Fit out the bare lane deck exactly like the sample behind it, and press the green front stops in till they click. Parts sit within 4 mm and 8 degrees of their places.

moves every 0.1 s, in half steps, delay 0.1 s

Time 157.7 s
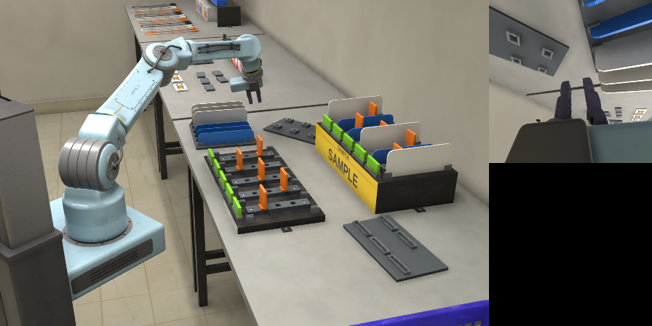C526 R503668720515596525403519482018e435616652

R414490496476418492500
R412494494478416495500
R412498496480416495500e456470495
R412502496480414497500e458476495
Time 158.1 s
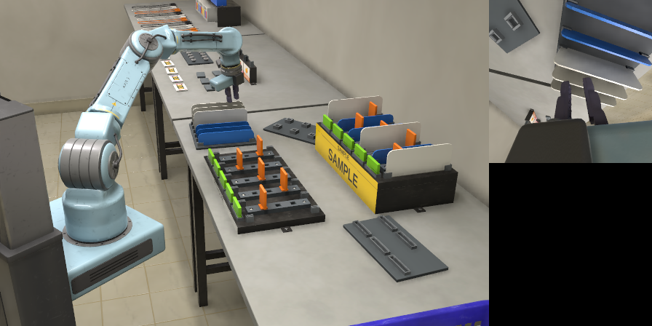C526 R487667719507598518429518432018e428610651

R412504496480416499500e464478496
R414504494482414499500e466478494
R416506494484416499500
R426506495486428501500
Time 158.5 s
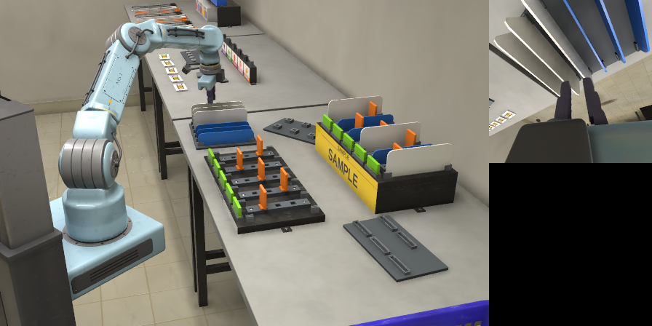C526 R466668717501600506492506400018e417603650

R444504498488444501500
R468502498492468499500
R488502499
R502500500500500500500
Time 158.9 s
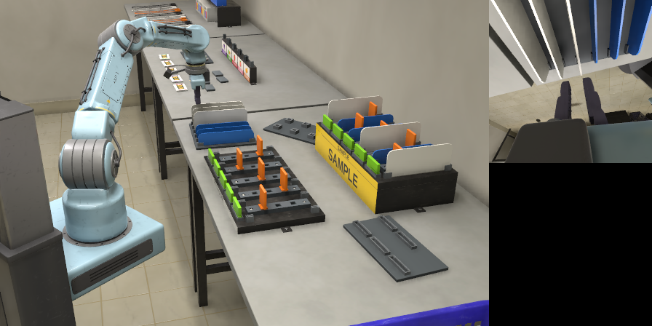C526 R458668717500600501519501402018e415602649

hold
R504504498
R518522493500498502500
R533542488
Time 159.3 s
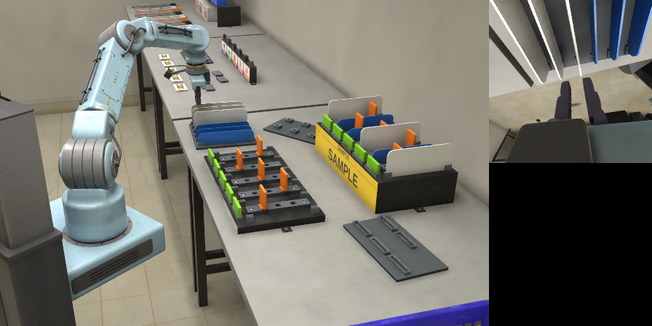C526 R459670717500600501519501402018e416602649

R527544490498498500500
R508536497
R500532498
R500528496
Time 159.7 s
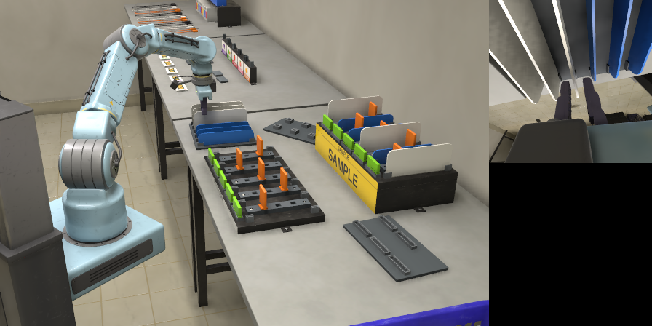C526 R463679715500600500520500402018e418606651

R500516496
hold
R500500500
R500500500500500500482
hold
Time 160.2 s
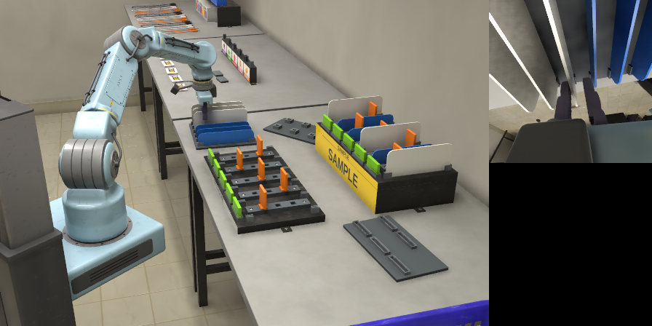C526 R463681715500600500520500402018e418606651

hold
hold
hold
hold
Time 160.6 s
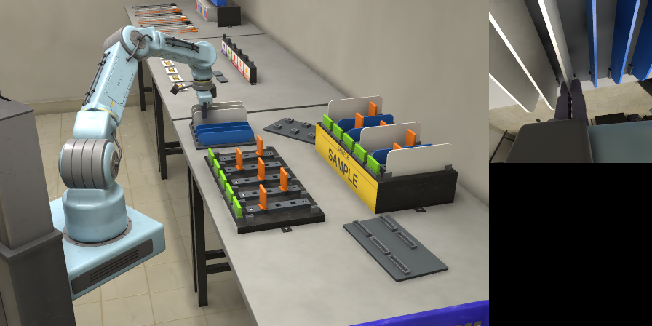C526 R463681715500600500520500402002e418606651

hold
hold
R500462500
R503426492
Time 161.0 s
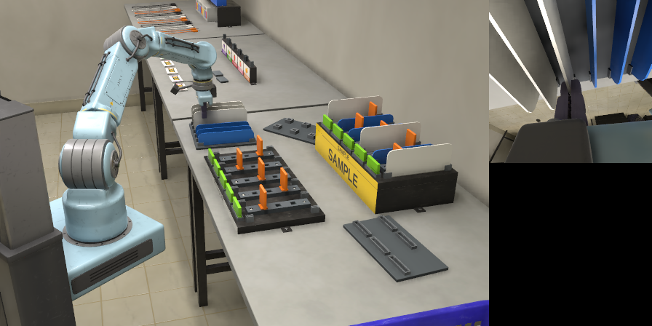C526 R463678715500600500520500402002e418605651

R513418459
R523432423
R531448396e488418445
R534466386500498500500e492424443
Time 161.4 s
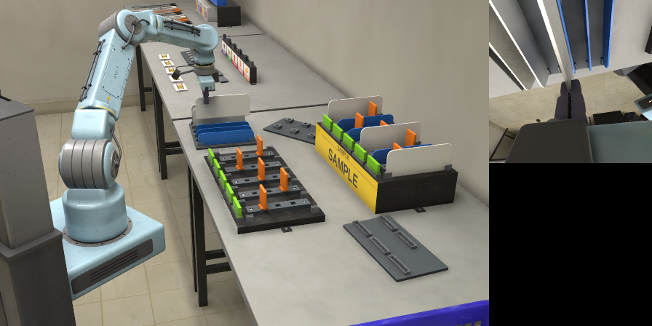C526 R467663700500600501520501402002e416589641

R536476382e500430440
R536476378e506434436
R534476382498498500500e508442438
R536478382e510446437
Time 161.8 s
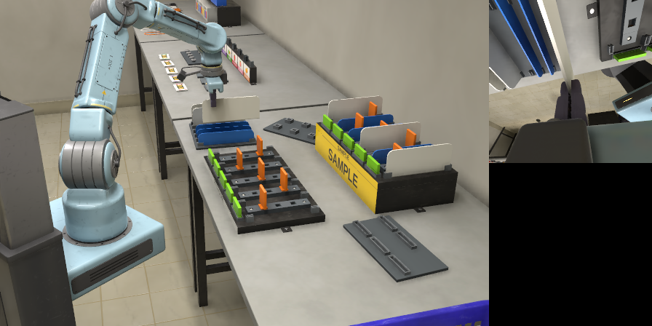C526 R475658675500600501522501402002e417575627

R536478380e514452435
R536480382e516456437
R536484382500498500500e516460439
R536486382
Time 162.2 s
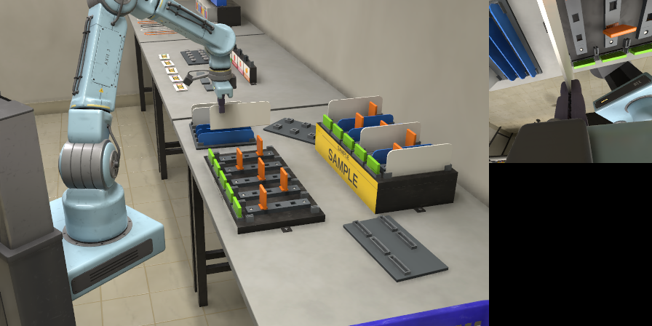C526 R483654649500600501523501403002e420565613

R536486382
R536488382498498500500
R536490380
R536492380
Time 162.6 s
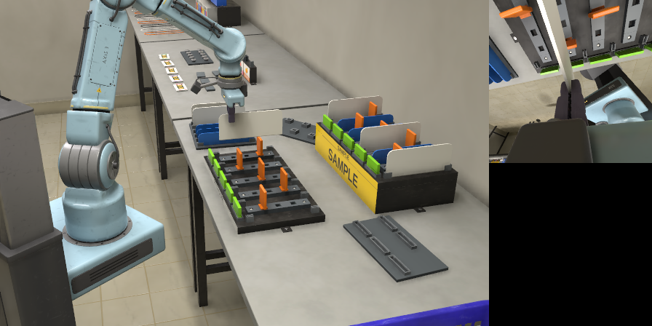C526 R491651622500600500524500403002e425559599

R536494384500498500500
R538498382
R536498380
R536498380e528500474
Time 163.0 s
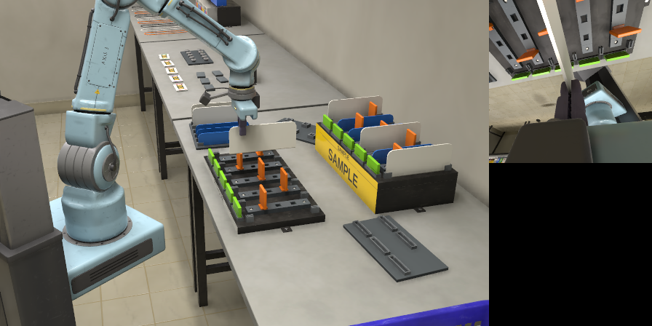C526 R499650597500600501525501403002e431556589

R536500378500498500500
R534506386
R531522400
R523540421498500500500
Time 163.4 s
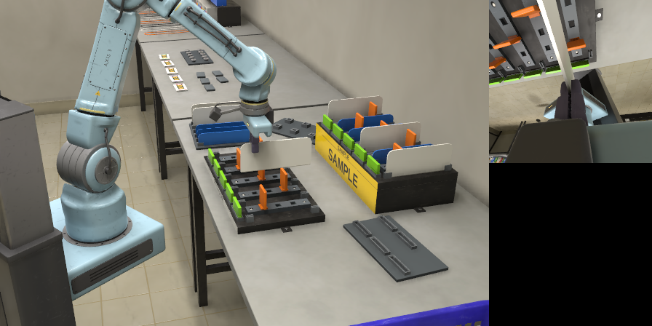C526 R507652572499600501526501403002e440558585

R515556449
R510564471
R505564490
R500560498
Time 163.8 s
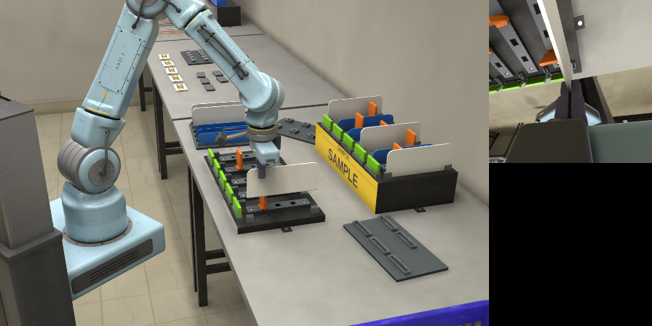C526 R509665564499600500526500403002e451563587

R498536500
hold
hold
hold
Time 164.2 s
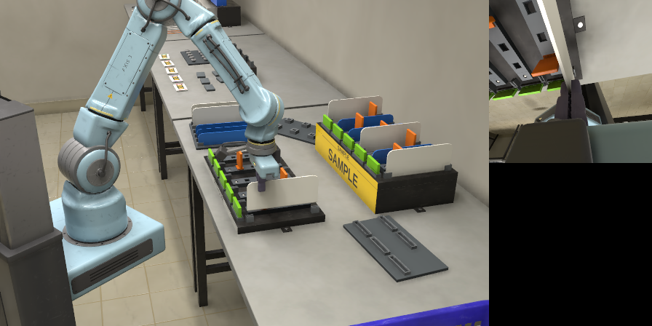C526 R509670564499600500526500403002e454564587

R502508502500498498500
R502516502
R500522500
R500526500
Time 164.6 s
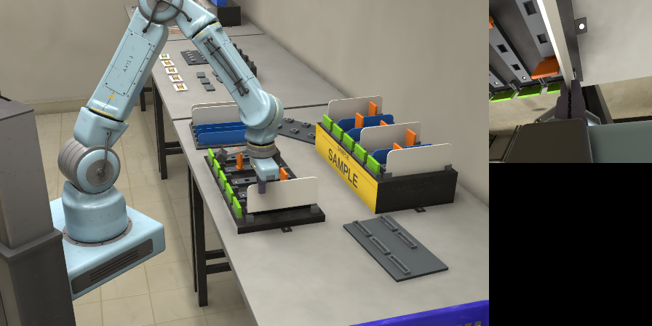C526 R509673564500600500527500404002e456565588

R500528500e519514509
R500524500e517512509
R498514500
hold
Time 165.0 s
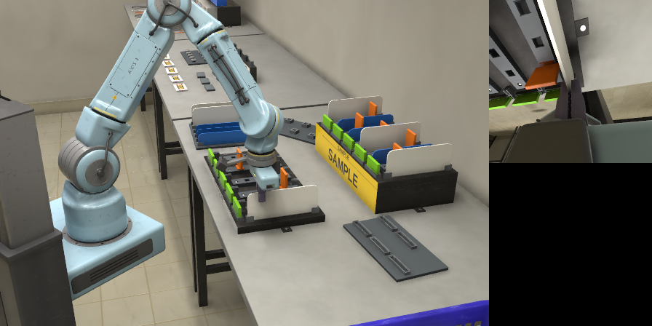C526 R509678564500600500527500404002e459567589

hold
hold
R500502502500500500512
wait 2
R500502502
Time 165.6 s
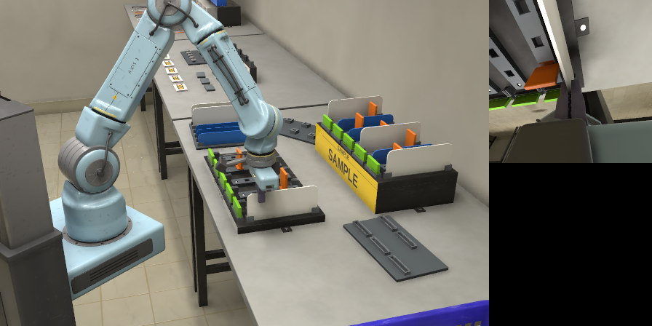C526 R509678564500600500526500404002e459567589

hold
hold
hold
hold
hold
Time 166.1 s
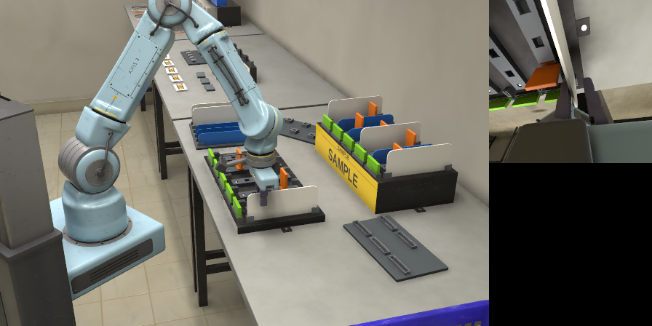C526 R509678565500600500526500404018e459567589

hold
hold
hold
R500462504
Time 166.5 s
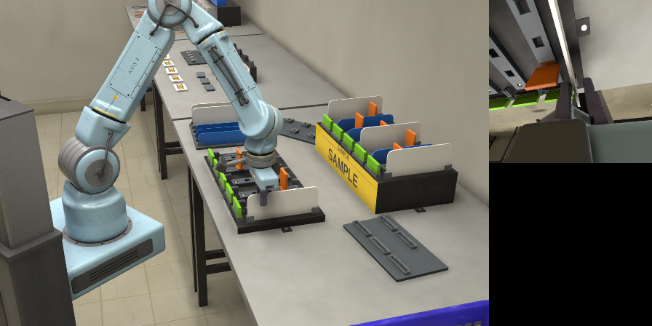C526 R509678565500600500526500404018e459567589

R495432514
R480444553
R468478594
R458500616
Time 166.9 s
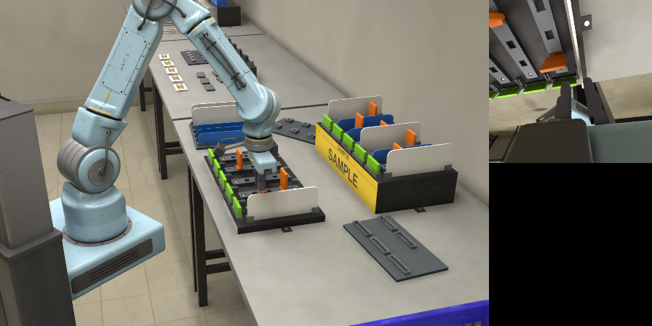C526 R506668572501600500526500404018e447562591

R454506619500502500500
R458510619e455504551
R458512619502502500500e456510553
R456512617
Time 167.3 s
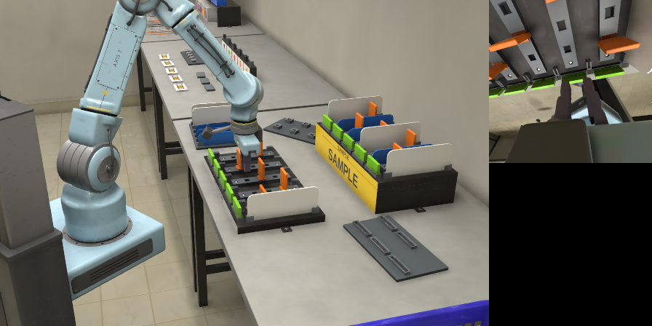C526 R497669598501600500525500403018e436563602

R456510617500502500500
R458510619
R458510619
R456510617502502500500
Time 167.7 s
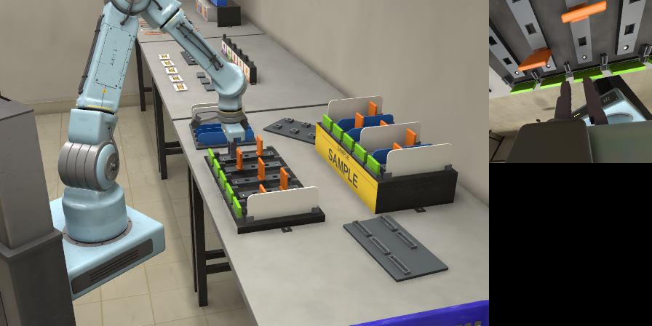C526 R487672624500600500524500403018e427566613

R456510617
R458510616e460534556
R458510616500502500500
R458510617
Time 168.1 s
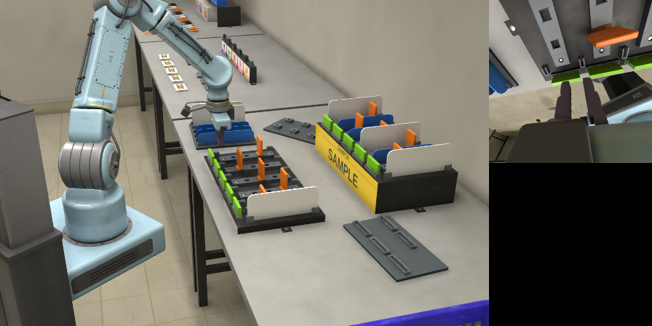C526 R478674649500600500523500403018e418573625

R458510619
R458510616
R459510612502502500500
R465510598
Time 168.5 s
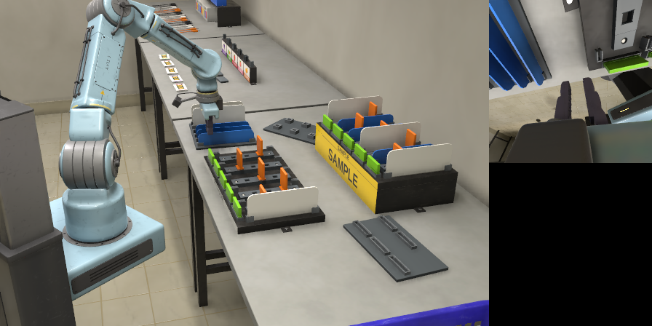C526 R468676675500600500522500402018e412583636

R473508576
R485504543
hold
hold
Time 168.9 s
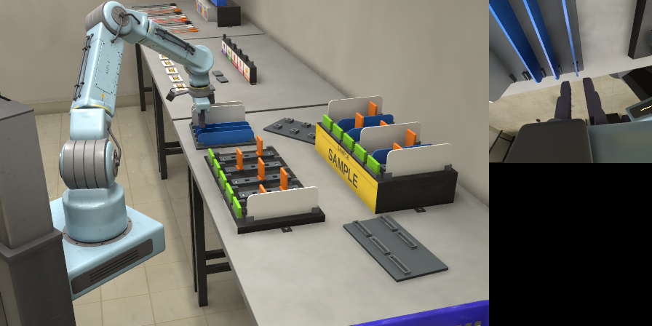C526 R463677689500600500521500402018e410588640

hold
R500500500
hold
R512510497500502500500
R533528492e521522517
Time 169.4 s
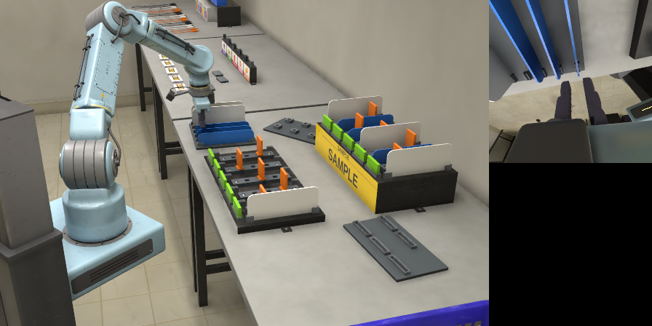C526 R463677689500600501521501402018e411588640

R537538492498502502500
R518536495
R504532496
R500530496
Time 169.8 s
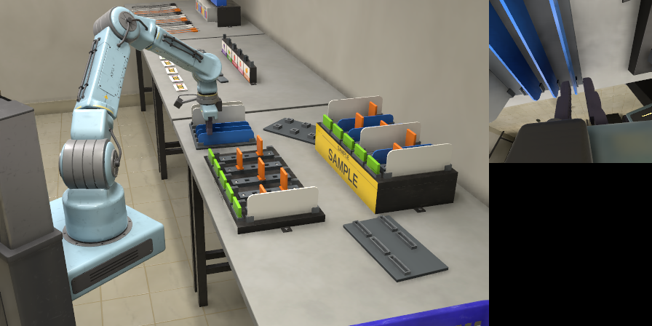C526 R469685687499600500520500402018e415593644

R500522496
hold
hold
R500500500500500500482
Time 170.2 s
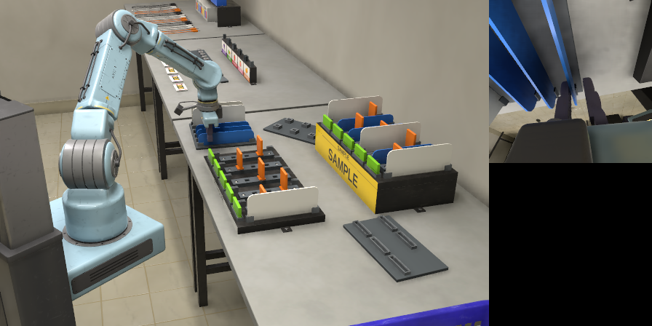C526 R469689687499600500520500402018e415594644

hold
hold
hold
hold
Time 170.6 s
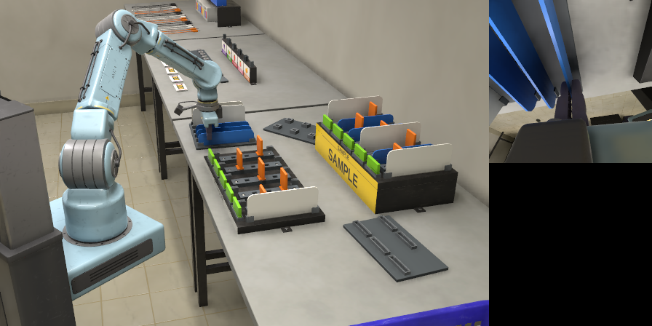C526 R469689687499600500520500402002e415594644

hold
hold
hold
R500464498
R503428490
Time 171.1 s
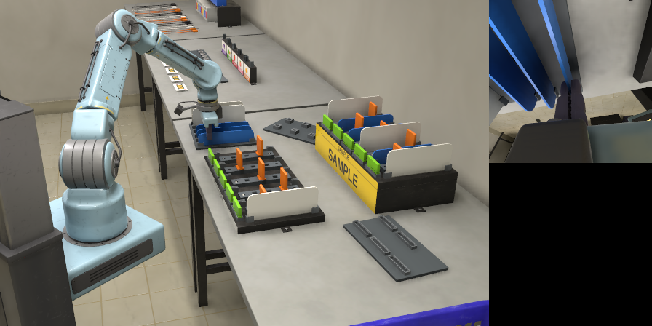C526 R469688687499600500520500402002e415594644

R515420455
R527432418500498500500
R535442398e510436439
R535448394e510442439
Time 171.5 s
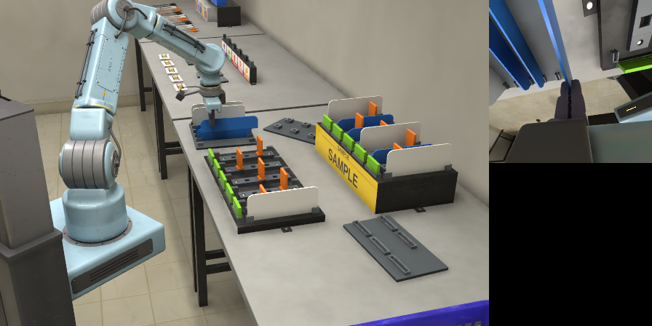C526 R474670671500600500521501402002e416579631

R535452392500498500500e514444437
R537454388
R535462388
R540468386498498500500
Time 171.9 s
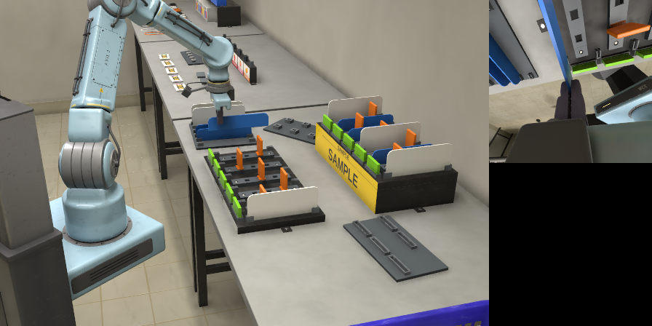C526 R482661648500600501522501402002e419567617

R540476382
R540486382498498500500
R538496384500498500500
R538504384500498500500e533488460
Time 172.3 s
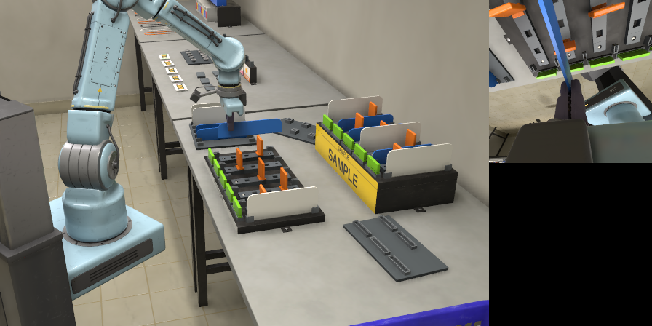C526 R490657622500600501524501403002e426561604

R540514382500498500500e538494468
R538522386e544500475
R537528388498498500500
R535534392
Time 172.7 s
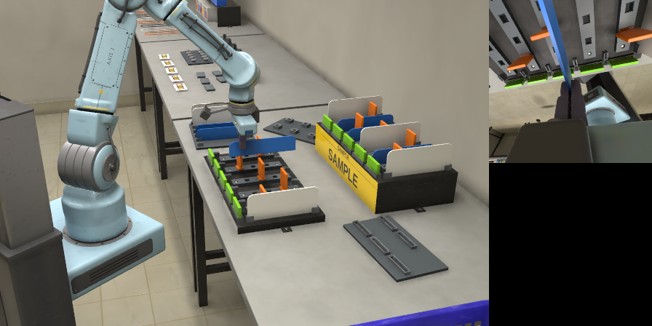C526 R499662597500600501525501403002e435560598

R528546416
R520556443500498500500
R510562473
R505558488
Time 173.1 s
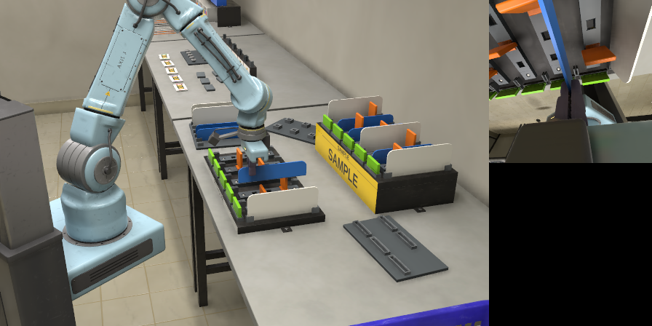C526 R504672584499600500526501404002e445563596

R500532496
R500510498
hold
R500500502
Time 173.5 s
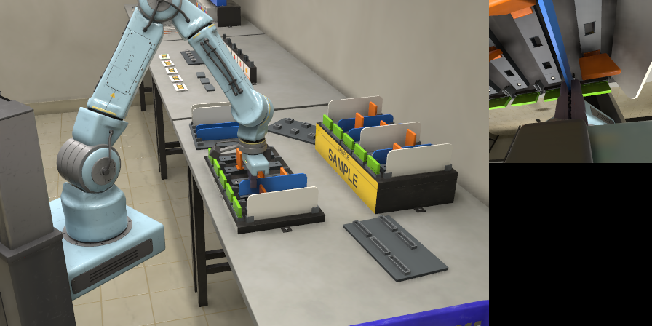C526 R504678583500600500526500404002e451566597

hold
hold
R500508500
R500518502
R500524502500500498500
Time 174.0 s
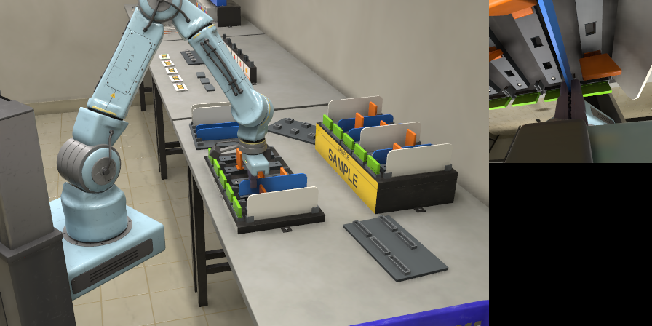C526 R504679583499600500526501404002e453567598

R500526500
R500526500
R500526500
R500516500
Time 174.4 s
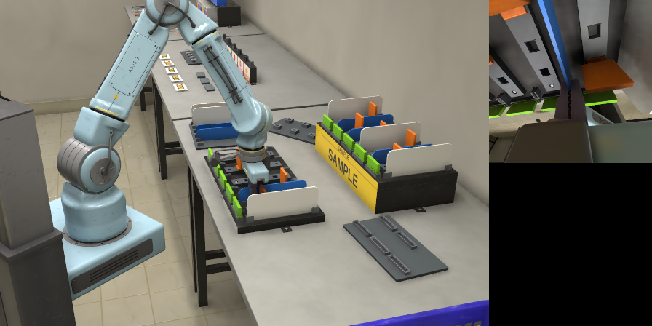C526 R504685583500600500526500403002e456570599

hold
hold
R500502502500500500512
R500500502
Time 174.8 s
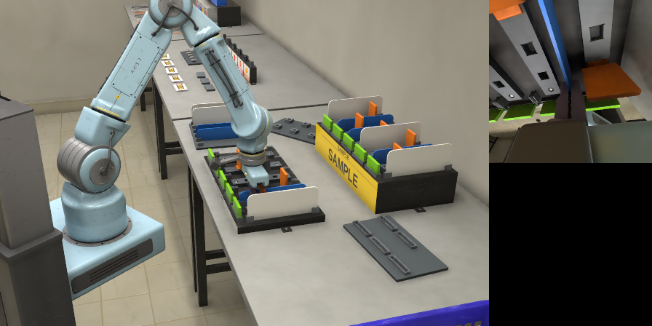C526 R504686583500600500526500404002e457570599

hold
hold
hold
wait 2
R498462506e470484504
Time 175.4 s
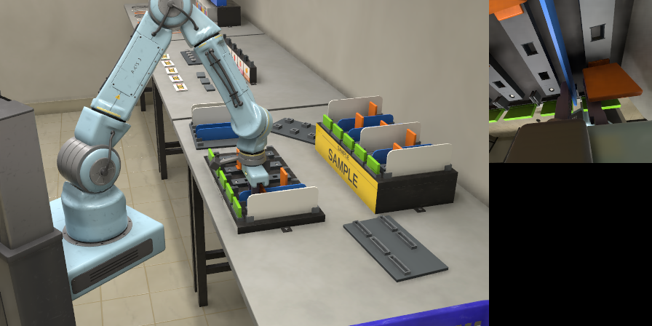C526 R504686584500600500526500404018e457570599

R493430520e440470504
R478442559500502500500
R469474598
R462488620
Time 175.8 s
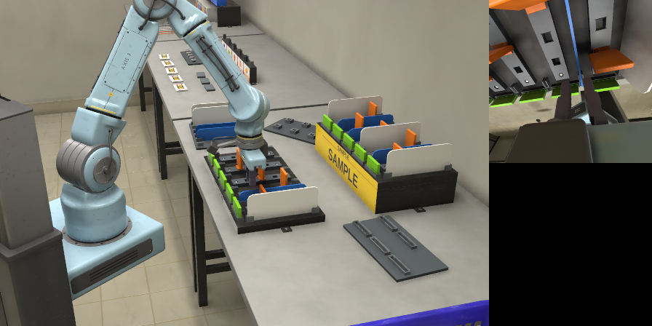C526 R501675592500600501525500403018e443565603

R458492623
R460496620500502500500
R460496624
R460496622e449520551
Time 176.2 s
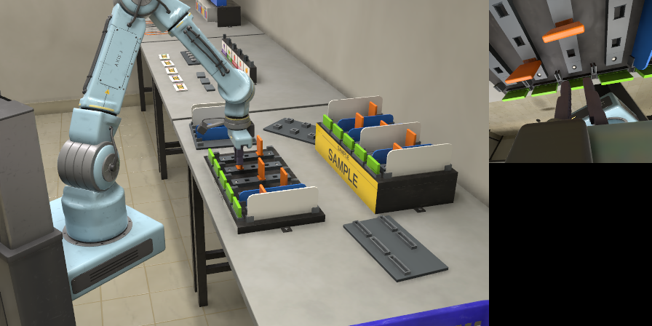C526 R492673619500600500524500403018e432567613

R460496624e450524553
R458496621500502500500
R460496622
R460496620
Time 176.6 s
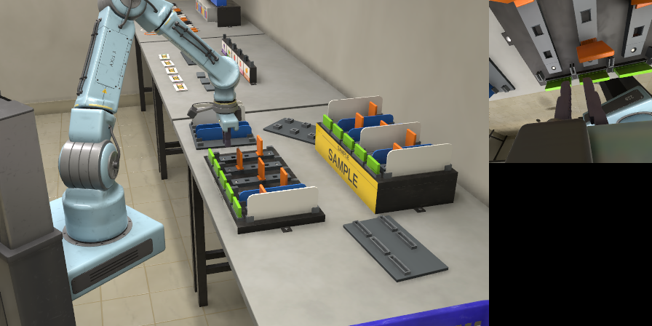C526 R482672645500600500523500403018e421573624

R460496622502502500500
R460494622
R460494620e471546548
R460496622
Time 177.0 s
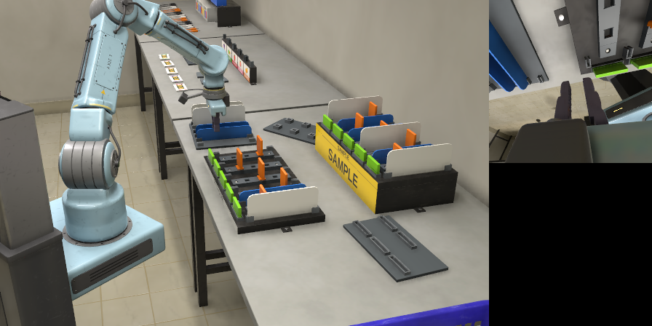C526 R474671672500600500522500403018e414581634

R458496623500502500500
R462496620
R460496620
R462496614
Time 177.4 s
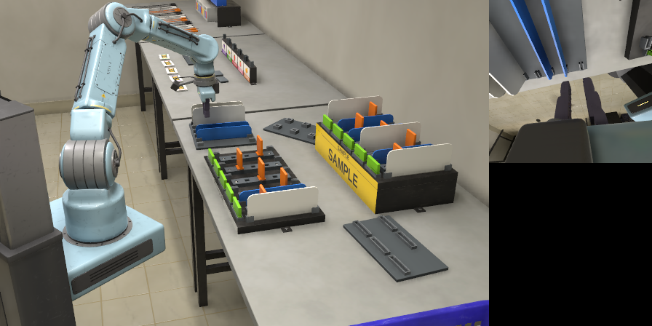C526 R464670699500600499521499402018e412594644

R467496606502502500500
R471498598
R474498586
R484498557
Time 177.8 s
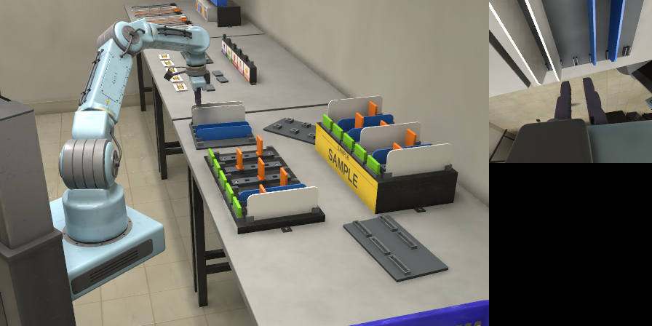C526 R457669719500600499521499402018e415605651

R497500522
hold
hold
hold
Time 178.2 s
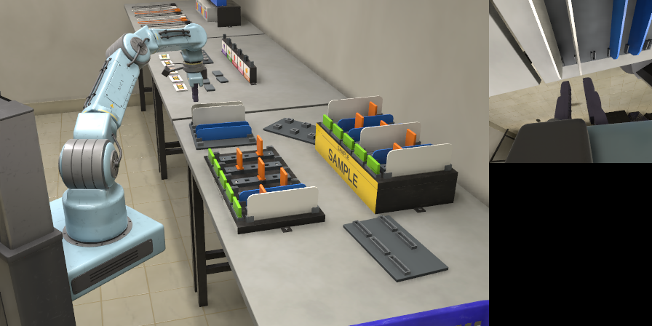C526 R455669726500600500521500402018e418612654

hold
R522518493
R541536487500502500500
R535542488
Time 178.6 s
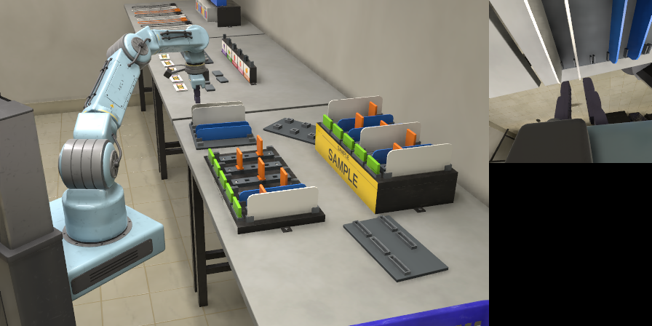C526 R460673725500600500520500402018e420613654

R510536497
R500534498e492512505
R500528496e488510505
R500516496
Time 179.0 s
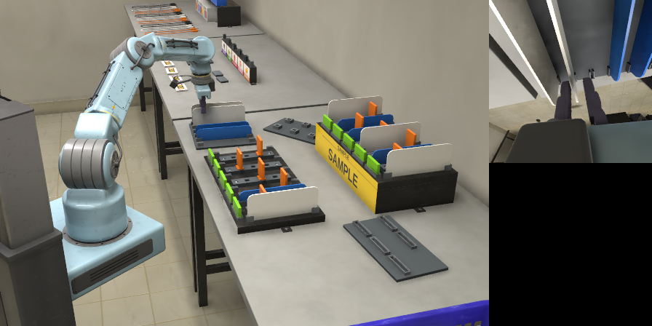C526 R461680724500600500520500402018e419615655

hold
hold
R500500502500500500482
hold
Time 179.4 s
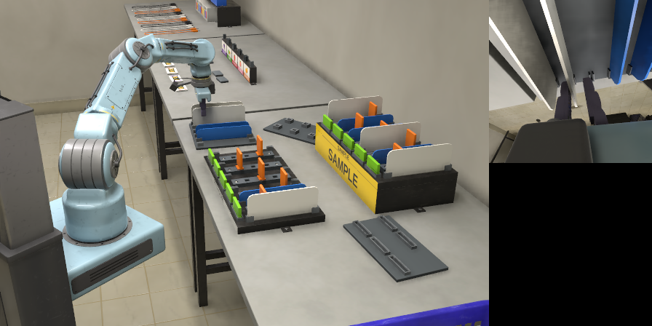C526 R461681724500600500520500402016e419616655

R500500500
hold
hold
hold
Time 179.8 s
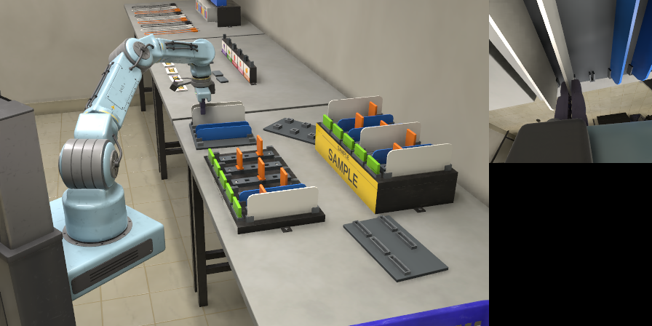C526 R461681724500600500520500402002e419616655

hold
hold
R500464498
R503432488
R513436457
